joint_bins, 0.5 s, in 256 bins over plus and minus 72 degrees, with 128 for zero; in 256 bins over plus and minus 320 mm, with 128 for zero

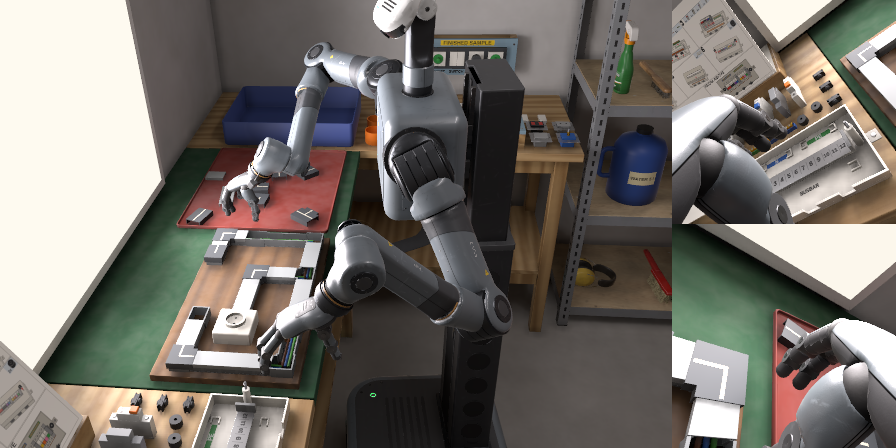R joints 63 72 -95 132 27 -80 120, 492 -198 886, 1 0 -100, 87 -50 1, 67, tips 17 5 124, 27 88 124, 6 88 125, -13 40 66. L joints -25 29 55 140 65 -99 -9, 298 504 1024, 0 0 -100, -100 0 0, 96, tips 17 13 122, 29 -106 123, 6 -107 125, -18 -107 121. Torso joints 673. Base. Camera 216 1361 1839, 1 -84 -54, -100 1 -4

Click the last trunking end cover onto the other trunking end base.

113 172 127 125 111 188 98 177 128 128 128 128 128 128 128 128 128 128 128 128 128 128 128 128 128 128 128 255 128 128 128 128 128 128 128 128 128 128 128 128 128 128 128 128
